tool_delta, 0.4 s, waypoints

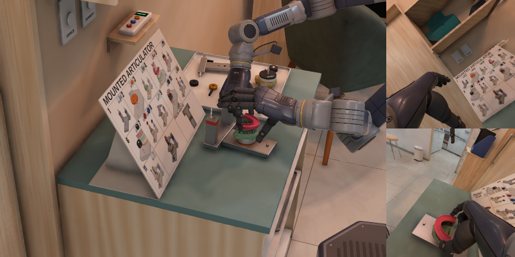R 175 965 1493, 23 97 -11, -44 0 -90, 44, tips 15 7 125, 15 87 126, 6 45 63, -10 42 56, -21 41 51. L 135 776 1201, -62 74 27, 68 68 -29, 96, tips 15 12 123, 21 -106 124, 4 -106 125, -13 -107 122, -28 -104 102. Base. Camera 1054, 2 56 83, 100 -3 0

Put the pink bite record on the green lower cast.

R497500508500501499485t500512500i501489500m500500501r500500500l501499501 L500500500
